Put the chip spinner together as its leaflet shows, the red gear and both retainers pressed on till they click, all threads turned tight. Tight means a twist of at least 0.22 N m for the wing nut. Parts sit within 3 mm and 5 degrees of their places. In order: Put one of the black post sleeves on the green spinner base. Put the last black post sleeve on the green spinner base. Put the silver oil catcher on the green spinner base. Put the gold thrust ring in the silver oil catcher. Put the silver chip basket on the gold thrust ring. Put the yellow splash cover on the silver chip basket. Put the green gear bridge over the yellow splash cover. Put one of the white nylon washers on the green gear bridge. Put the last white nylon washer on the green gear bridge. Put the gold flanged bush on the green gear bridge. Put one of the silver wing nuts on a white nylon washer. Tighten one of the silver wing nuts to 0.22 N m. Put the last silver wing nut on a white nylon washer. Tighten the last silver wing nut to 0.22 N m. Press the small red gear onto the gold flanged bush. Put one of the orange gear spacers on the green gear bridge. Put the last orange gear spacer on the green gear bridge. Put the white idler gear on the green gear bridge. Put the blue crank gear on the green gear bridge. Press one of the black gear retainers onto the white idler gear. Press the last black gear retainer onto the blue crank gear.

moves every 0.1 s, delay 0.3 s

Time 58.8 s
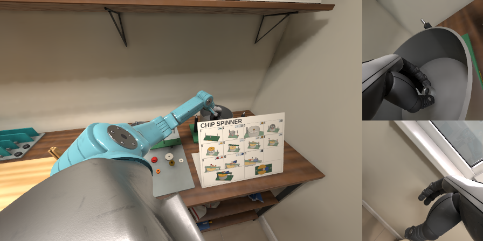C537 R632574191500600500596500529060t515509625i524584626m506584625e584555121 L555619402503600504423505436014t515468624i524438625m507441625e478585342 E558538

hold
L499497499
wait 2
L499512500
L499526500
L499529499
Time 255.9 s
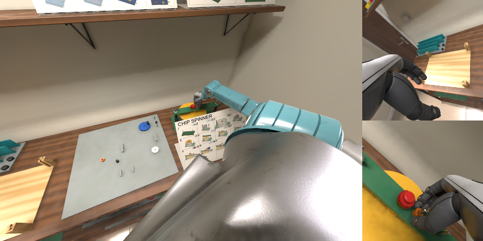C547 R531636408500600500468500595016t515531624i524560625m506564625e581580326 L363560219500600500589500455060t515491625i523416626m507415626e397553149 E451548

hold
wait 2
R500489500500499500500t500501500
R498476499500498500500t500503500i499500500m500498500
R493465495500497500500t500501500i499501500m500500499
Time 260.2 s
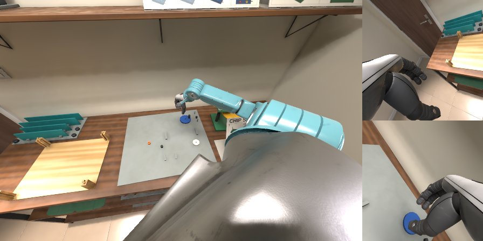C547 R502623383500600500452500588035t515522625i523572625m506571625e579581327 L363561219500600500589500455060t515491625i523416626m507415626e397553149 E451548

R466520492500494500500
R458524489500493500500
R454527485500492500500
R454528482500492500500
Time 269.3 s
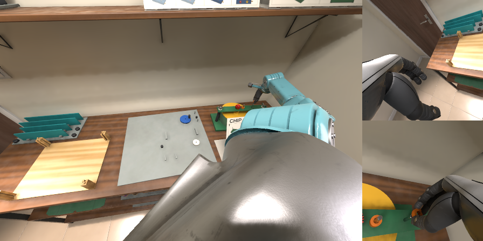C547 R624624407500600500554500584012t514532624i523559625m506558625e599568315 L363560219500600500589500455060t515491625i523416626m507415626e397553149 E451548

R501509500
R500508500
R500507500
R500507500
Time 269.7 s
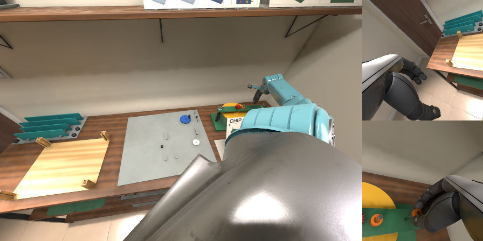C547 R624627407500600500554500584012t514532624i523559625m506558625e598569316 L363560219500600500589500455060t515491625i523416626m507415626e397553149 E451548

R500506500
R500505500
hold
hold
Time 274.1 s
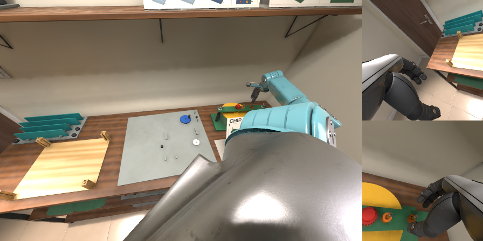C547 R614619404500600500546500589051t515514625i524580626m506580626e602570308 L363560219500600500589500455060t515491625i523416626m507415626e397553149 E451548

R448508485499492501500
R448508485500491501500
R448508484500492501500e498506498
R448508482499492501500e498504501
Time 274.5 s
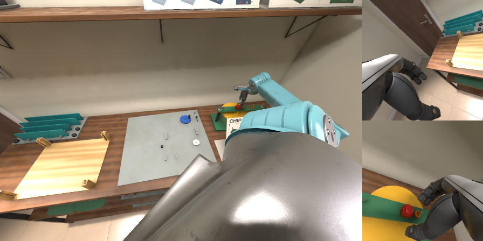C547 R592621398501600500535500594056t515511625i524582626m506582626e602574304 L363561219500600500589500455060t515491625i523416626m507415626e397553149 E451548

R449507481499492500500e497504502
R450507480500491500500e495505503
R451507478500491501500e495506503
R452508475499492501500e495506503
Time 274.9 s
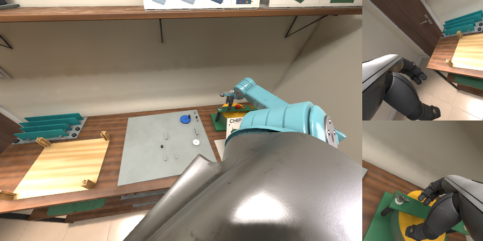C547 R570624391500600500523500597056t515511625i524582626m506583626e601576303 L363560219500600500589500455060t515491625i523416626m507415626e397553149 E451548

R455508471500492501500e494507502
R459507466500492500500e496507497
R464511462499492500500e497509493
R468517461499492501500e497510491
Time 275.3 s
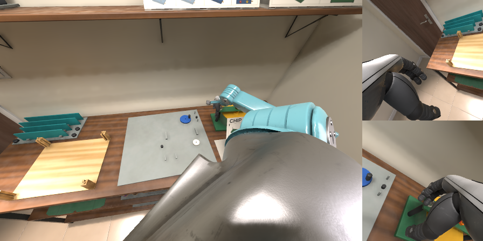C547 R550627381500600500512500599056t515511625i524582626m506583626e599578304 L363560219500600500589500455060t515491625i523416626m507415626e397553149 E451548

R473526464500492501500
R478536472500492500500
R482543480500492500500
R487544488499492500500
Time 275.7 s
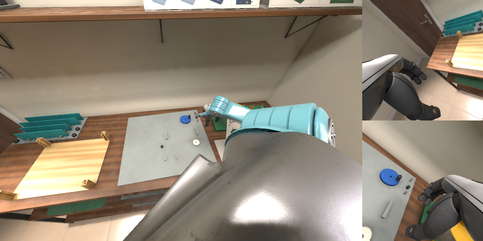C547 R536633365500600500500500600056t515511625i524582626m506583626e598583301 L363561219500600500589500455060t515491625i523416626m507415626e397553149 E451548

R491539493499494501500
R494531497500497501500e492510496
R495522497e493508497
R498511499
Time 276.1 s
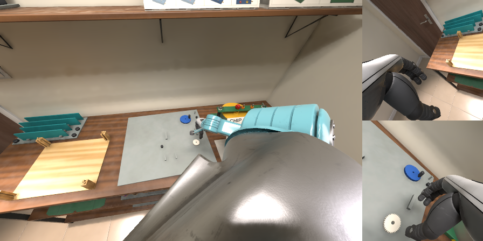C547 R529650358501600500489500599056t515511625i524582626m506583626e594590297 L363561219500600500589500455060t515491625i523416626m507415626e397553149 E451548

hold
R500500500
hold
hold
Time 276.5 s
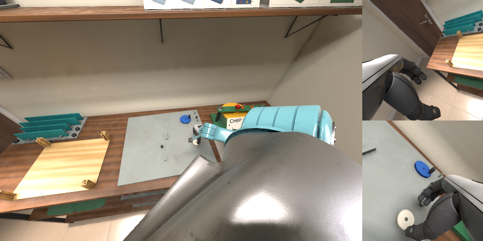C547 R527658357500600500487500599056t515511625i524582626m506583626e592592296 L363561219500600500589500455060t515491625i523416626m507415626e397553149 E451548

R500508500
R500518500
R501522500
R501520500
R500517500
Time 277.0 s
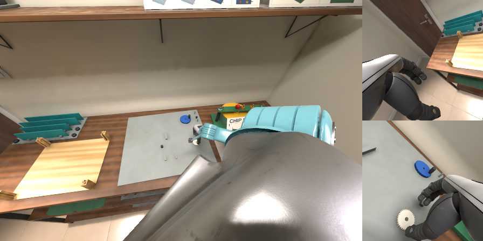C547 R527660357500600500487500599056t515511625i524582626m506583626e591593295 L363561219500600500589500455060t515491625i523416626m507415626e397553149 E451548

R500513499
R500509499
R500506500
hold
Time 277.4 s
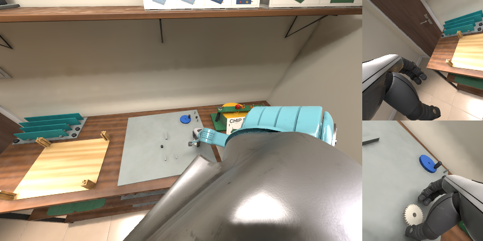C547 R527668357500600500487500599056t515511625i524582626m506583626e588596294 L363561219500600500589500455060t515491625i523416626m507415626e397553149 E451548

R500502500
Rt500503500i500499500m500498500
Rt500506500i500495500m500495500
hold
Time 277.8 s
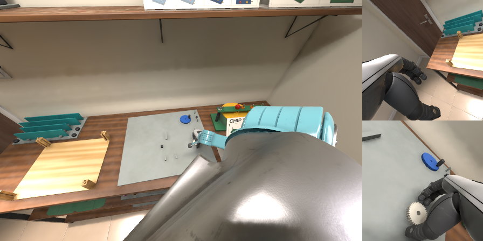C547 R527670357500600500487500599056t515511625i524582626m506582625e587597294 L363561219500600500589500455060t515491625i523416626m507415626e397553149 E451548

Ri500495500m500495500
Ri500494500m500495500
Ri500494500m500495500
Rt500505500i500494500m500495500
Ri500493500m500495500
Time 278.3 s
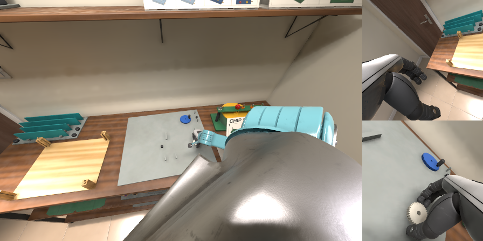C547 R527670357500600500487500599048t515514625i524577626m506576625e587597294 L363561219500600500589500455060t515491625i523416626m507415626e397553149 E451548

Rt500506500i500493500m500495500
Ri500493500m500495500
Rt501503499i500492499m500495499
Rt501506499i499496499m500498499
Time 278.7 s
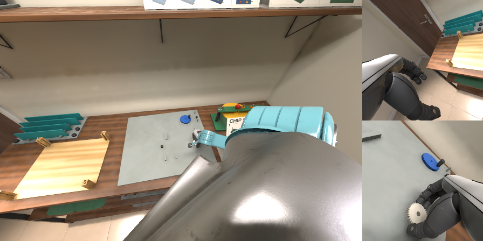C547 R527670357500600500487500599039t515516625i524570626m506570625e587597294 L363561219500600500589500455060t515491625i523416626m507415626e397553149 E451548

Rt501514497i499494498m500496498
Rt502522495i498491497m500493497
Rt502523495i498489497m500492497
Ri498488497m500490497
hold
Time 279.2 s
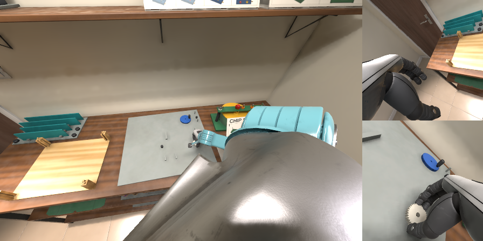C547 R527670357499600500487500599036t515518624i524568626m506569625e587597293 L363561219500600500589500455060t515491625i523416626m507415626e397553149 E451548

hold
R501489499499501499500
R501474499499502499500e509490506
R500460501500503500500t501518496i498490497m499492497e513486508
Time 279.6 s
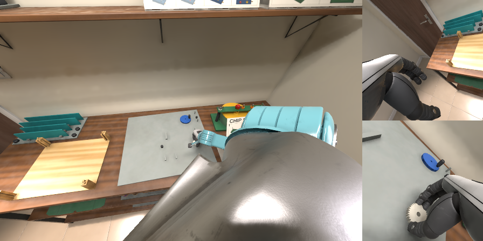C547 R527670357499600501487499599034t515519624i524568626m507569625e587597293 L363561219500600500589500455060t515491625i523416626m507415626e397553149 E451548

R500453500500503500500t501516497i499491497
R500447500500504500500t501518496i499490497
R501445501500504500500t502520496i499489497m500491497
R505446506500504499500t502522496
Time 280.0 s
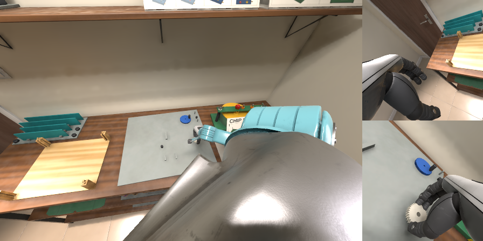C547 R527655357500600500491500600035t515518624i524567625m506568625e592592296 L363561219500600500589500455060t515491625i523416626m507415626e397553149 E451548

R510449513500504499500e508483517
R518458523499504500500e509481516
R527470532499505500500e509483511
R533482539500505500500t502518496i498490498m500492497e507486507
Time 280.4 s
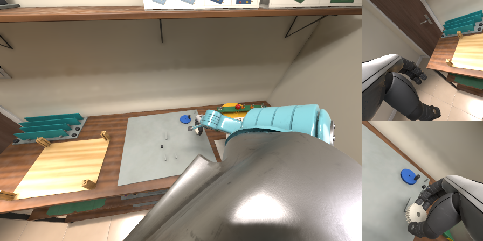C547 R529633359500600501497499600034t514519624i525567625m506568625e596586300 L363561219500600500589500455060t515491625i523416626m507415626e397553149 E451548

R536491542500505500500t502520496m500491497
R538495542500504499500t502521495i498489497
R540497540501504499500m499490497
R543497536501504500500
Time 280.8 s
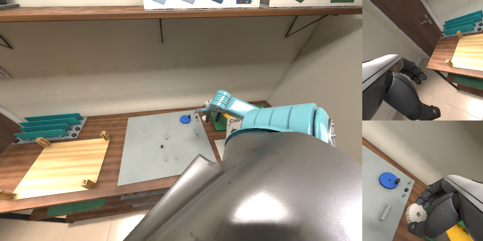C547 R542624374500600499504501600034t515519624i525567626m507568625e599580304 L363560219500600500589500455060t515491625i523416626m507415626e397553149 E451548

R545497532501505500500e504491503
R548496528501505500500
R551497524501504499500
R553497520500504499500
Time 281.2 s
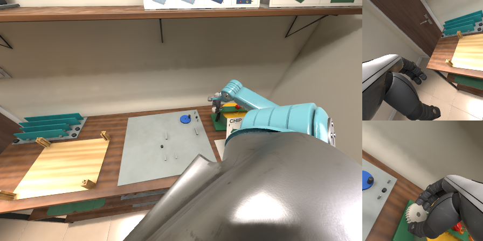C547 R560623390500600500510500600034t514518624i525567626m506568625e600577306 L363560219500600500589500455060t515491625i523416626m507415626e397553149 E451548

R553497516500505500500
R554498514500505500500
R554500513501504499500
R549502514501504499500e501492507
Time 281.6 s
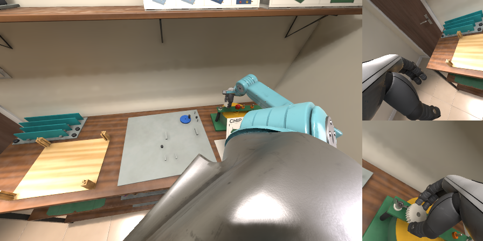C547 R581621399500600499516501599034t514518624i525567626m506568625e601574306 L363561219500600500589500455060t515491625i523416626m507415626e397553149 E451548

R543505513500504499500e499492510
R533507512e497494511
R523508510e496497510
R512506506e497499506
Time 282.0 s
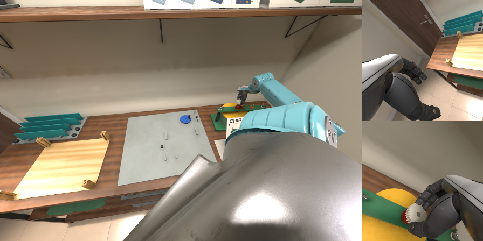C547 R602622404500600499522501598034t514518624i525567626m506568625e602571308 L363561219500600500589500455060t515491625i523416626m507415626e397553149 E451548

R504503502501500500500t502519496i498491497m500492497e499500502
Rt502515497i498492498m500493497
hold
hold
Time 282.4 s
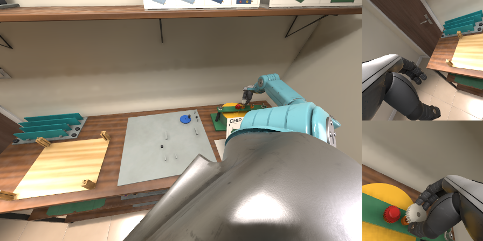C547 R608625407500600500522500598034t514518624i524567626m506568625e601570311 L363560219500600500589500455060t515491625i523416626m507415626e397553149 E451548

R500503500m500494498
R501506499
R501508499
R500508500
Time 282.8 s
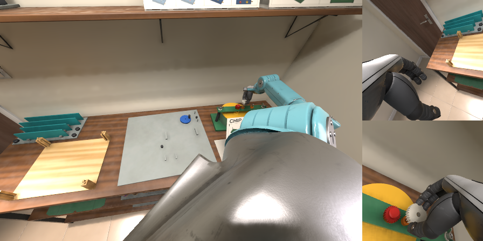C547 R608625407500600500522500598035t515518624i524567626m506568625e601570311 L363561219500600500589500455060t515491625i523416626m507415626e397553149 E451548

R500508500
R500507500
R500505500
R500505500499500500500
